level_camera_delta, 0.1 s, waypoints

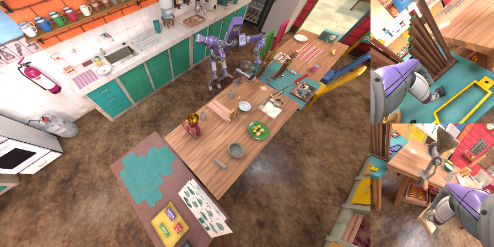R 459 1148 1559, 0 100 0, 37 0 -93, 3, tips 15 33 124, 16 57 126, 7 45 63, -10 43 56. L 981 1287 1579, 0 100 1, -53 -1 85, 14, tips 15 -26 124, 15 -67 125, 6 -44 74, -10 -40 66. Base. Camera 2131, -4 89 46, 100 5 0

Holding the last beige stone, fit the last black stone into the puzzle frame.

R500500499500499500498t502512496i502488496m500500500r500500500 L514519492499491499501t500500500i500500500m499500500r500500500 B500500500
